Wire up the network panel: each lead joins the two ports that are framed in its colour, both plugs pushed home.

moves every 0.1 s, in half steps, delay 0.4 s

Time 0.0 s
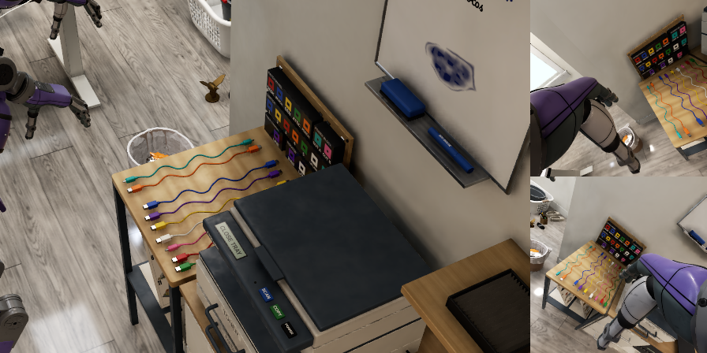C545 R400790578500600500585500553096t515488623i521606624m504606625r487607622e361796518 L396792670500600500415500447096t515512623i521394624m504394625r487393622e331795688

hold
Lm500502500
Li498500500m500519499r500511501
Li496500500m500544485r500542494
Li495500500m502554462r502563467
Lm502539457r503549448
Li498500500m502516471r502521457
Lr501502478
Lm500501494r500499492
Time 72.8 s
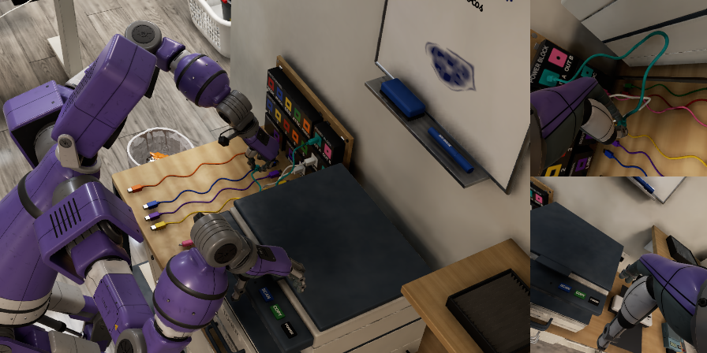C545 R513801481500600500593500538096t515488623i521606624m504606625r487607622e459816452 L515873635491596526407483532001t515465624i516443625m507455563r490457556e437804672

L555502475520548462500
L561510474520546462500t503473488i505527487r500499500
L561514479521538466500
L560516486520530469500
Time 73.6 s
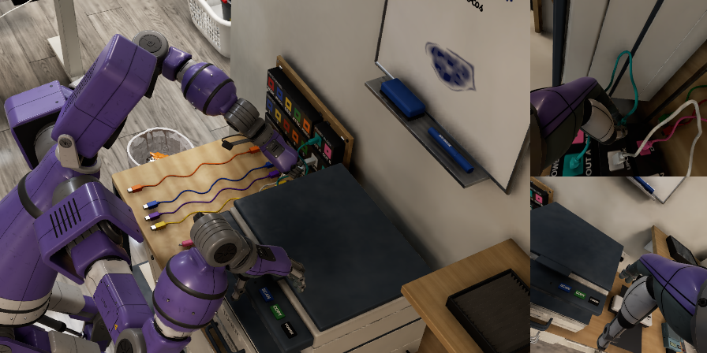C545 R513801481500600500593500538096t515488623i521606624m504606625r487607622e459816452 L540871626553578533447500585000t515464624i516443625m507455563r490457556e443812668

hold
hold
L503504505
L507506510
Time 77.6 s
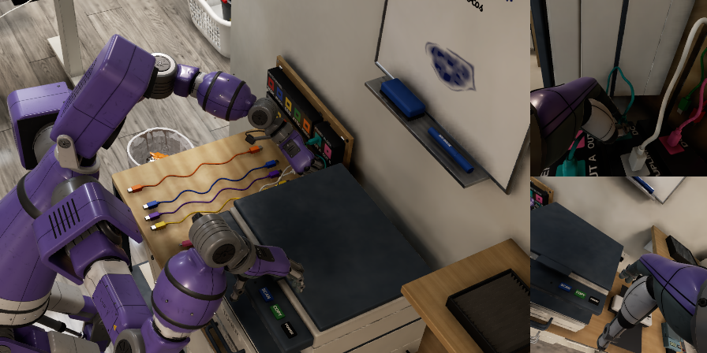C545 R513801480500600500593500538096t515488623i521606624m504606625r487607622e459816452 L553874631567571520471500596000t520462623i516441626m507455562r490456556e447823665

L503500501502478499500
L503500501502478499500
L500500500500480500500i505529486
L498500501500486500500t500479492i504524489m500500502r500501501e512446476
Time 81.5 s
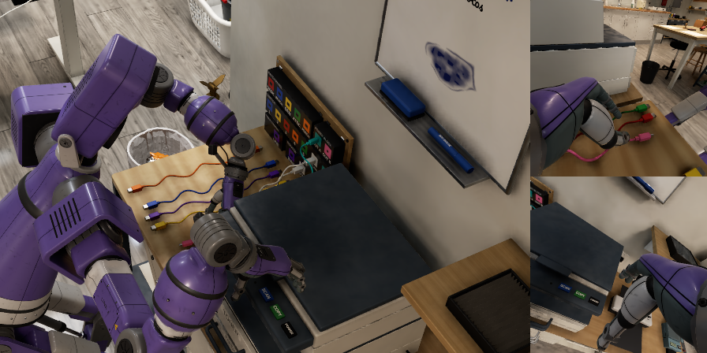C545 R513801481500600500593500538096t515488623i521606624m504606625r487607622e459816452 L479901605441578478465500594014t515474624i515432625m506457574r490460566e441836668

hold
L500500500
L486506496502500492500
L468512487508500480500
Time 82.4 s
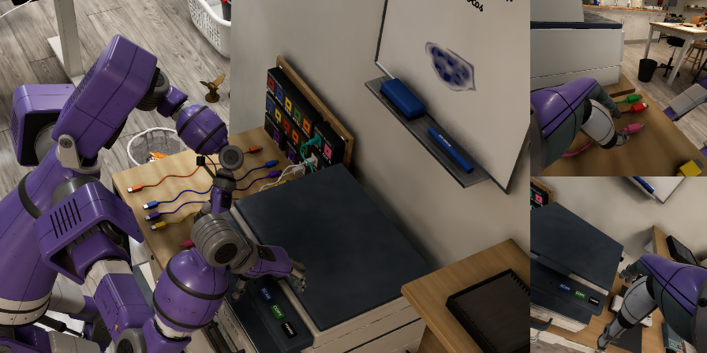C545 R513801481500600500593500538096t515488623i521606624m504606625r487607622e459816452 L472908602448583481466500594014t515474624i515432625m506457574r490460566e436837672

hold
Lt500501500
Lt500496500i500503500
Li500504500
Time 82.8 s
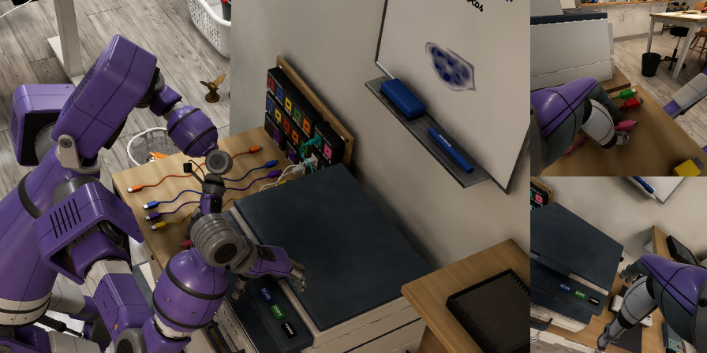C545 R513801481500600500593500538096t515488623i521606624m504606625r487607622e459816452 L469912601452586483466500594014t515474624i515432625m506457574r490460566e434838673

Lt499495500i500504500
Lt499495500i500504500
Lt499495500i500504500
Lt498495500i500504500
Lt498494499i500505500
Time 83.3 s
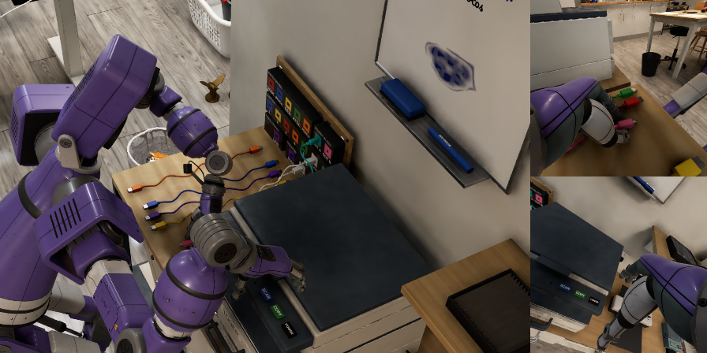C545 R513801481500600500593500538096t515488623i521606624m504606625r487607622e459816452 L469912601452586483466500594010t516471625i515436625m506457574r490460566e435839673

Lt498493499i500505500
Lt498493499i500505500
Lt499492497i501507497
Lt500481493i503517493m500500497r500500497
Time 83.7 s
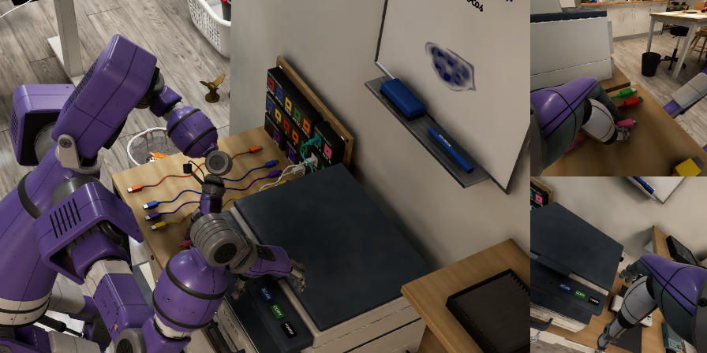C545 R513801481500600500593500538096t515488623i521606624m504606625r487607622e459816452 L469912601452586483466500594004t517468625i516440625m506457574r490460566e434839673

Lt502472488i505526487
Lt502472488m500500497r500500497
Lt502472488i505526487m500500497r500500497
Lm500500497
Lm500500497r500500497
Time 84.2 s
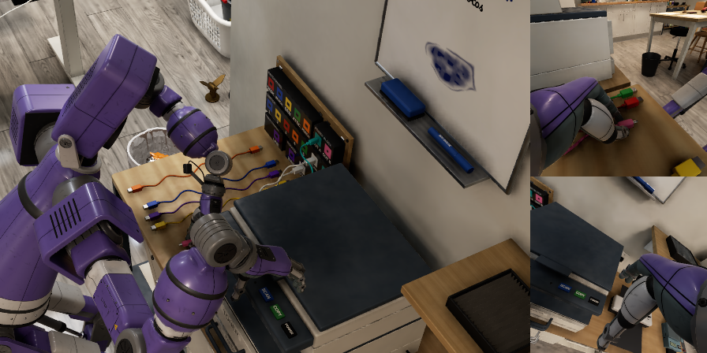C545 R513801481500600500593500538096t515488623i521606624m504606625r487607622e459816452 L469912601452586483466500594001t517466624i516443625m506457573r490460565e434839673

Lm500500497r500499497
L503494501501498502500
L511470503503490505500m500500497r500499498e503474505
L524448510504478512500t502477491i504522490m500500497r500499498e504460507
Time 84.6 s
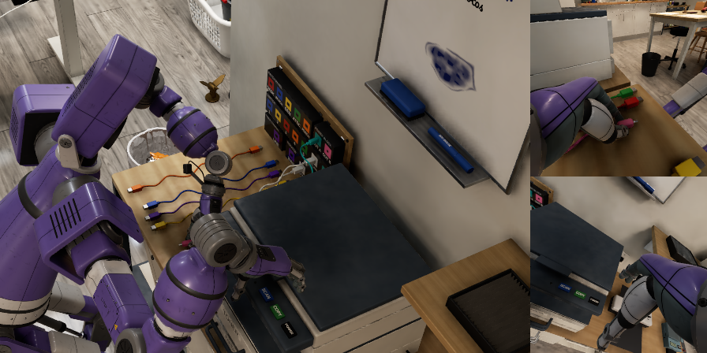C545 R513801481500600500593500538096t515488623i521606624m504606625r487607622e459816452 L469912601452586483466500594000t517465624i516443625m506456569r490460561e434839673

L541438517509464520500t500486495i502514495m500500497r500499498
L552440522512452527500t500488496i502512496m500499498
L555446523513446529500r500499499
L555450523512444530500i502513495
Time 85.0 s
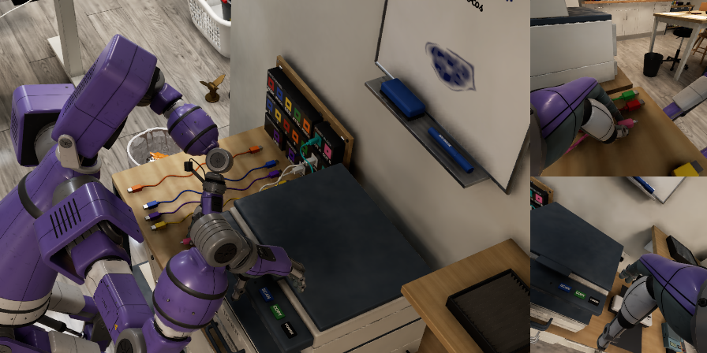C545 R513801481500600500593500538096t515488623i521606624m504606625r487607622e459816452 L471907602450584480459497591000t517465624i516443625m506456565r490458557e435834674

L551456523509444529500t501487496i502514495e504458503
L546458523506444528500i502513495e501452502
L544458522503442528500e496460505
L543460520501442527500e490476507
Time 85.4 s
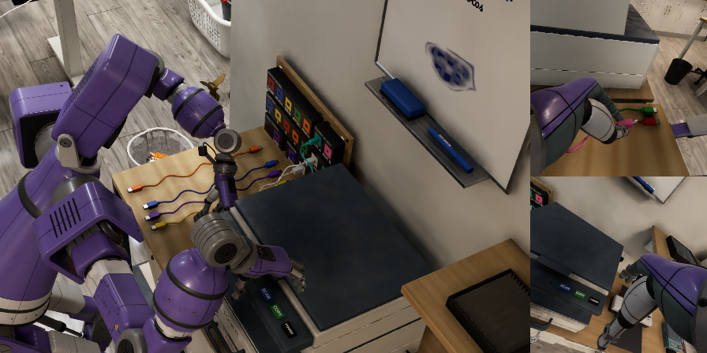C545 R513801481500600500593500538096t515488623i521606624m504606625r487607622e460816453 L480896606444577470435481573001t516465624i516442626m506455563r490457556e435827675

L540466520501442527500t501485495i502514495e487484509
L538462520500442525500t502482493i503517493e488470507
L538464520495442525500t502479492i504520491e486472508
L537466519493442524500t502477491i504523490e482480509
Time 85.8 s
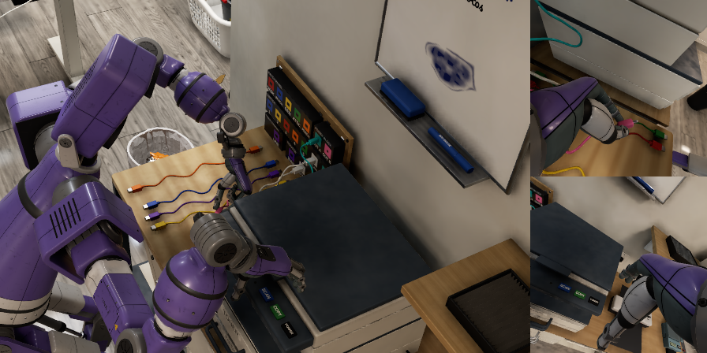C545 R513801481500600500593500538096t515488623i521606624m504606625r487607622e459816452 L490887610445566449417463541001t516465624i516442625m506455563r490457556e435819675

L535470520491440525500t502480492i502520491
L534466518490442524500t503477491i500523489e482482509
L534472516485442524500t504480492i502520491e484486508
L535468515483442523500t505477491i504522490e488484507
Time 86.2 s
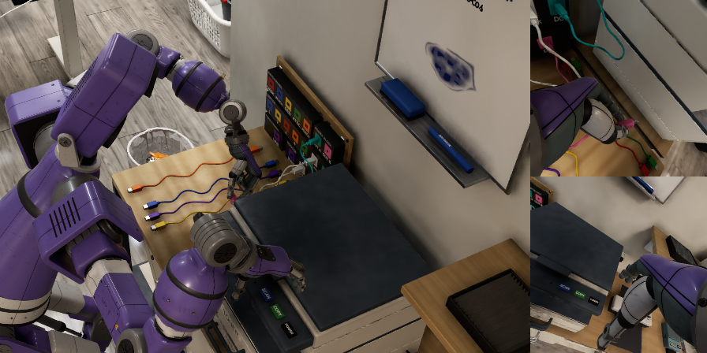C545 R513801481500600500593500538096t515488623i521606624m504606625r487607622e460816453 L499879613460556428415447507001t516465624i519443625m506455563r490457556e433814677

L536466517482442521500t504481493i500519492e488482504
L536470517480442522500t504488496i500513495e492482502
L538470516477442521500t502487496e493476499
L539470513476444519500e499484498
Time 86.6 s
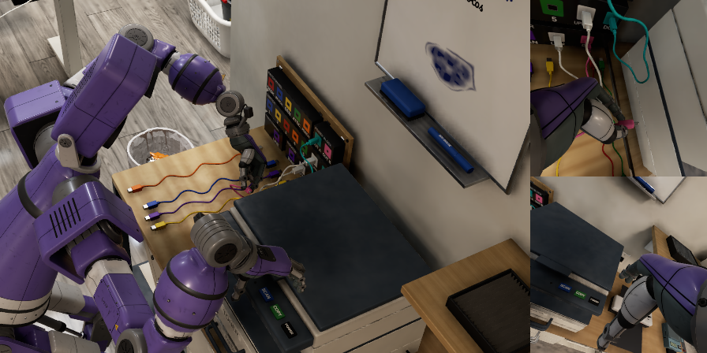C545 R513801481500600500593500538096t515488623i521606624m504606625r487607622e460816453 L508871617489542410431432476000t516464624i519443625m506455563r490457556e429810679

L539472513475444520500t500487496i501512495e503486496
L541470512472446520500i501513495e503480494
L543470513469446519500e509482491
L546468514468448517500t501484494i503516494e510478488
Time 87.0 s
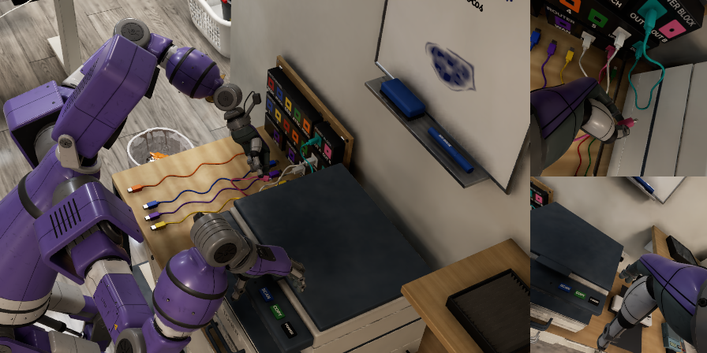C545 R513801481500600500593500538096t515488623i521606624m504606625r487607622e459816452 L517865620522529407455418464001t518465624i517442625m506455563r490457556e428806679

L553462515467446515500t501482494i503517494e515480485
L555466514466448513500t501484494i502516494
L556478511465452514500t501481493i503519492
L550492509468458512500t502479492i504522490
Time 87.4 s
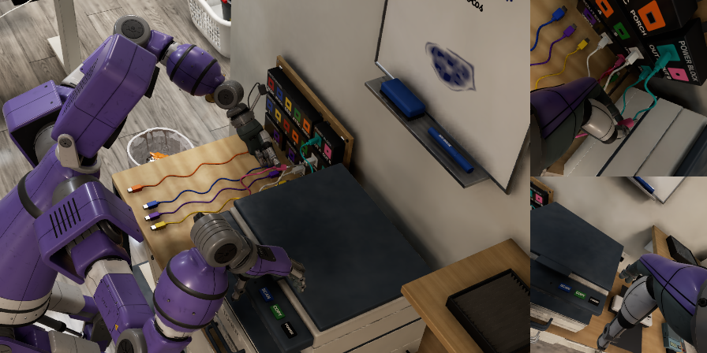C545 R513801481500600500593500538096t515488623i521606624m504606625r487607622e460816452 L527857623553514417480407471001t518465624i516442625m506455563r490457556e429802677

L540506506475468509500t502476491i505524489
L531512506482476505500t502475490i504525488
L527518513488484504500t501483494i502517493
L527518513492492502500t499487496i502513496
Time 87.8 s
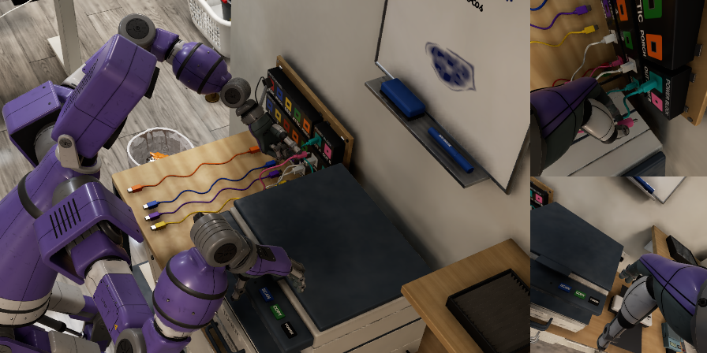C545 R513801481500600500593500538096t515488623i521606624m504606625r487607622e459816452 L539852626578503437496401490001t518464624i516442625m506455563r490457556e434799673

L519512510496496502500
hold
hold
hold
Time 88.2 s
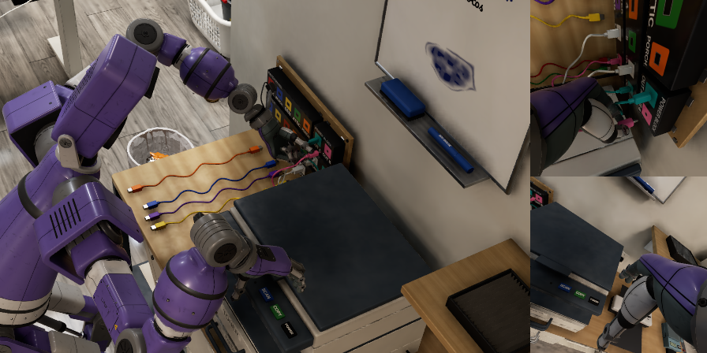C545 R513801481500600500593500538096t515488623i521606624m504606625r487607622e459816452 L545855628585500447500400499001t518464624i516442625m506455563r490457556e438800671

L506502503
L512504505
L514502506498500501500
L513500507497500504500
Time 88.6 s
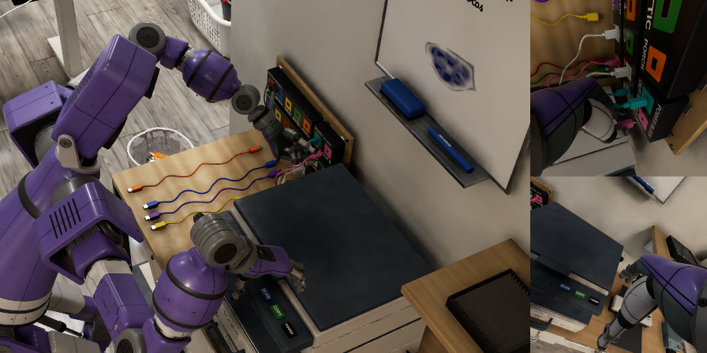C545 R513801481500600500593500538096t515488623i521606624m504606625r487607622e459816452 L547856629585500448500400500001t516464624i516442626m506455563r490457556e439803670

L512500505497500506500
L512498505496500509500t501483494i503517493
L509498504497500506500t502480493i504520492
Lt503478491i504523490
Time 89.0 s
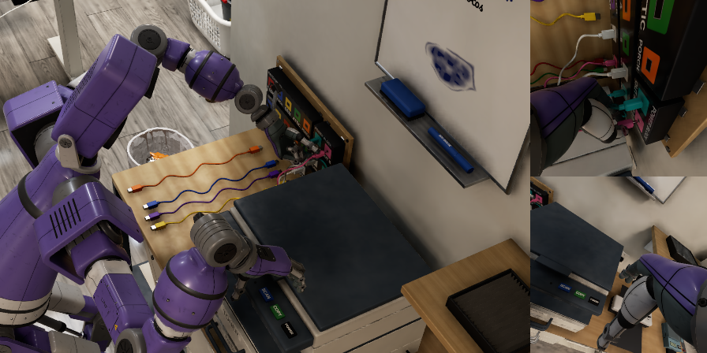C545 R513801481500600500593500538096t515488623i521606624m504606625r487607622e459816452 L549856630585501448501400501001t516464624i516442626m506455563r490457556e440805670

L505498504t503475490i504525489
Lt503474488i502528486
Lt504475490i503527488
L503498501500494500500t504480492i504522491
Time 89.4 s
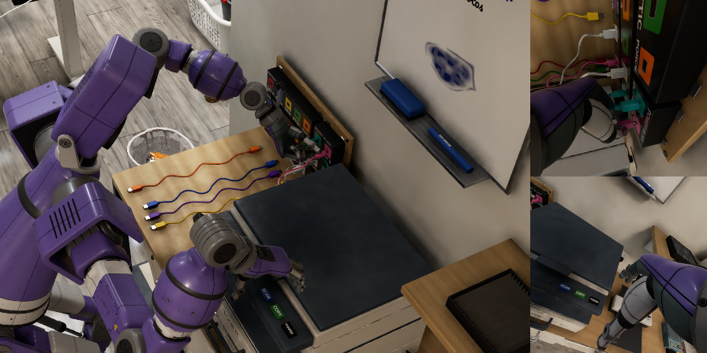C545 R513801481500600500593500538096t515488623i521606624m504606625r487607622e459816452 L550856630585504448506400503000t515463624i519442626m506455563r490457556e441806669

L503498501502488499500t503483494i503519493
L502498499502490499500t503485495i503517494
Lt503486496i503516495
Lt503488496i502515495
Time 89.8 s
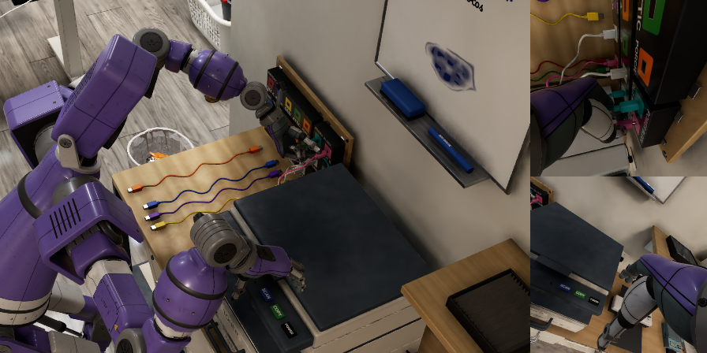C545 R513801481500600500593500538096t515488623i521606624m504606625r487607622e459816452 L550856631586504449506400503000t513463624i516441626m506455563r490457556e441805669

Li502514495
L504496503t503486495i503517494r500500501
L504494503t504477491i505525489m500500501
L503492505t504471488i505530486
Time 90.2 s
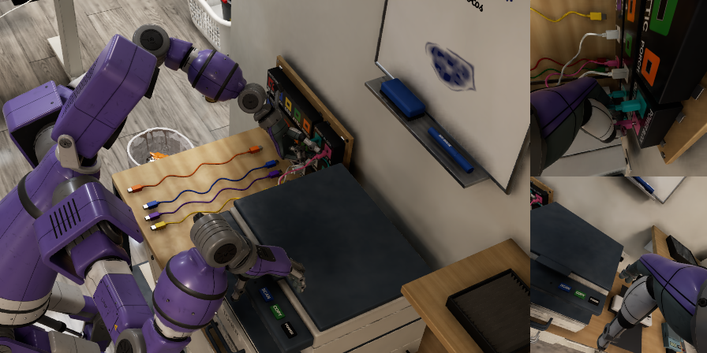C545 R513801481500600500593500538096t515488623i521606624m504606625r487607622e459816452 L550856631588504453506400503000t514463624i516441626m506455563r490457556e442802668

L506492506497500504500t505471487i506530485
L508492507495500507500
L514492509496498509500m500500499r500500499
L515492510496498509500
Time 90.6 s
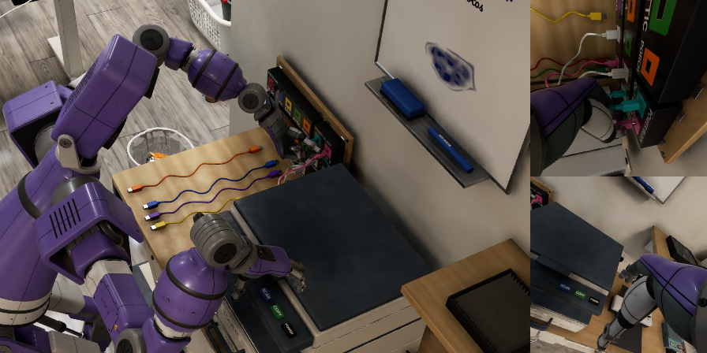C545 R513801481500600500593500538096t515488623i521606624m504606625r487607622e459816452 L550856631588504453506400503000t514463624i516441626m507455563r490457556e442802668

L516492509495500507500
L517494511494500506500
L515494510497498504500
hold
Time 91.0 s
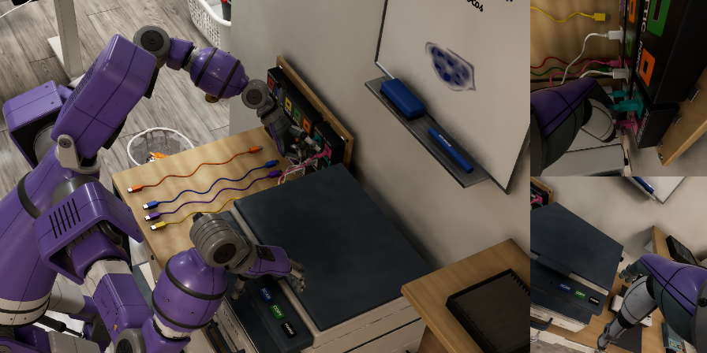C545 R513801480500600500593500538096t515488623i521606624m504606625r487607622e459816452 L551855631588509452513401506000t512462624i515441626m507455563r490457556e443803667

hold
L510496506
L510496506502498495500
L504500503511498478500
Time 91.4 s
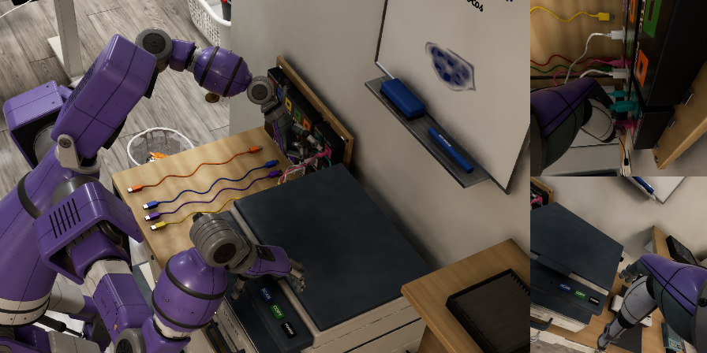C545 R513801481500600500593500538096t515488623i521606624m504606625r487607622e459816452 L552855632587511452518402509000t512461624i515440626m507455563r490457556e444804666

L497502499518500466500t506474488
L496500497514500472500t504482492i504523490m500500502r500501502
Lt502498498i501506497m500501504r500501505
L501496502t500509500i497494499m500502508r500502509
L502496504501500497500t498511501i494493499m500501508r500502508
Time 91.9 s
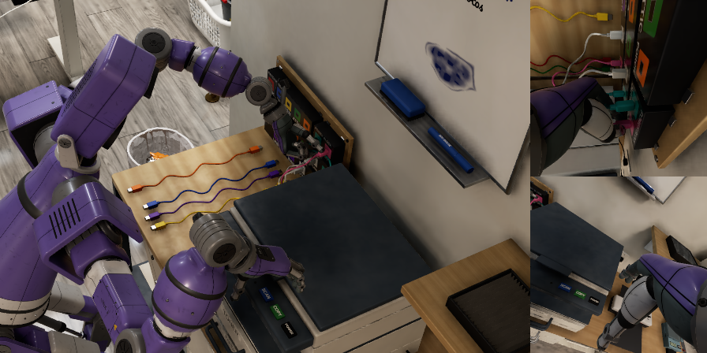C545 R513801480500600500593500538096t515488623i521606624m504606625r487607622e459816452 L552856632588506453509400504000t513462624i515441626m507455563r490457556e442803667

Lt499510501i497493500m500500506
Lt500504501
Li500499500m500500502
Lt500499500i500501500
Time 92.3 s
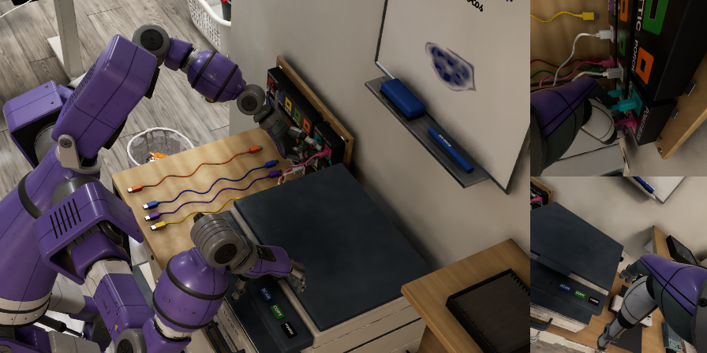C545 R513801481500600500593500538096t515488623i521606624m504606625r487607622e459816452 L551855631588500453500400500005t516467624i516437625m507457569r490459563e441802668

hold
hold
L482500512507508496500t500501500i500499500
L465502523515516490500
L459510529526528481500
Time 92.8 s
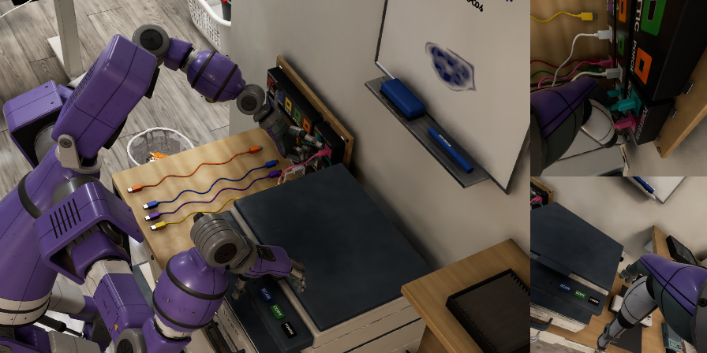C545 R513801481500600500593500538096t515488623i521606624m504606625r487607622e459816452 L551855631588500453500400500013t515473625i515433625m507457574r490460566e441803668

L464518526535538477500
L472524524541540476500i500502500
L476526524542540473500
L479526520541540471500
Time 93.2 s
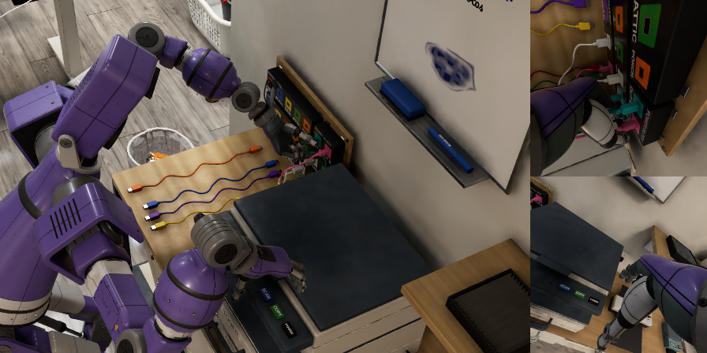C545 R513801481500600500593500538096t515488623i521606624m504606625r487607622e459816452 L546856635582499443492401490015t515474625i515431626m507457574r490460566e436806673

L481528519541540471500i501502499
L483526516541540471500i500501500
L482524514541540471500i500499500
L482522514543538470500i500499500
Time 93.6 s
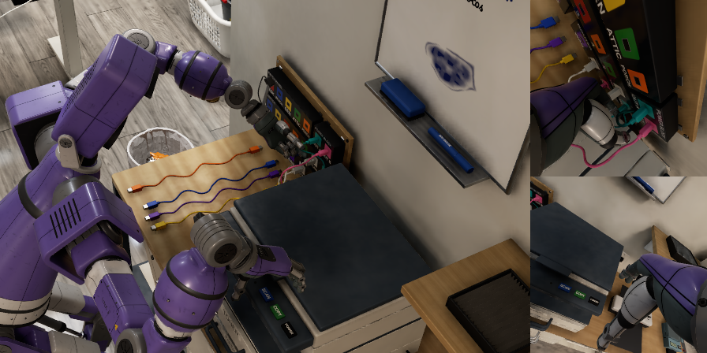C545 R513801481500600500593500538096t515488623i521606624m504606625r487607622e459816452 L540861638563506423468411467014t515474625i515432626m507457574r490460566e430818679

L482520514545538469500
L484520513542538468500e489524501
L483522511542538468500
L482522509542536468500
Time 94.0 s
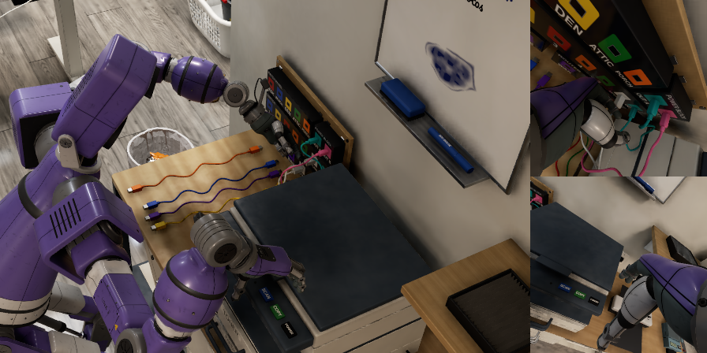C545 R513801481500600500593500538096t515488623i521606624m504606625r487607622e459816452 L535867641542520412441432456014t515474625i515432625m507457574r490460566e426827681

L481522510545534469500
L482520512545534469500
L483520511545534469500
L483522511545532469500
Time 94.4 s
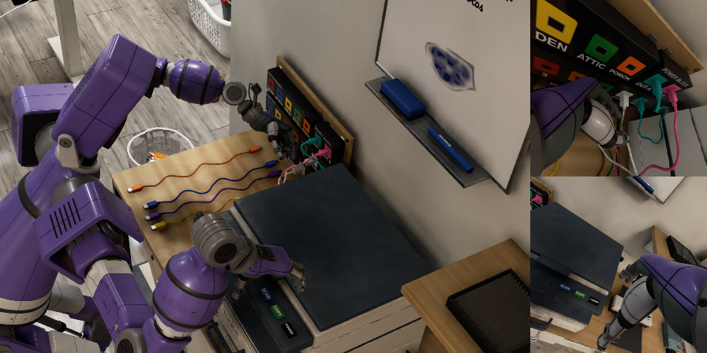C545 R513801481500600500593500538096t515488623i521606624m504606625r487607622e459816452 L532871643527538411420458458014t515474625i515432625m507457574r490460566e425831681

L485520510547534468500
L485518510548534470500e488506504
L485520510546532471500e488502504
L485520510548530470500e485504506
